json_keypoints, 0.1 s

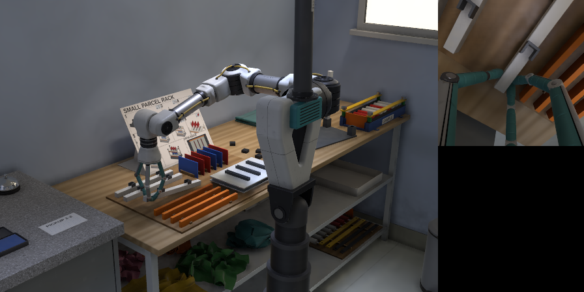R 537 88 51, 0 0 -100, -100 -9 0, 11, tips 0 -21 198, -1 5 198, -8 5 196. Base. Camera -827 1324 945, 60 -71 -36, -76 -64 0
{"arm": {"points": [537.0, 88.1, 170.6, 552.9, 89.4, 50.6, 521.9, 86.5, 50.5], "thumb": [0.0, -21.1, 198.4], "index": [-0.7, 5.4, 197.6], "middle": [-8.1, 4.8, 196.0]}, "base": [0.0, 0.0, 0.000]}

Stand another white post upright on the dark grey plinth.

{"arm": {"points": [537.5, 77.8, 233.5, 566.0, 76.7, 113.6, 510.4, 71.4, 113.5], "thumb": [0.0, 11.8, 185.6], "index": [-27.3, -25.0, 176.6], "middle": [18.3, -15.4, 181.0]}, "base": [0.1, 0.0, 0.000]}
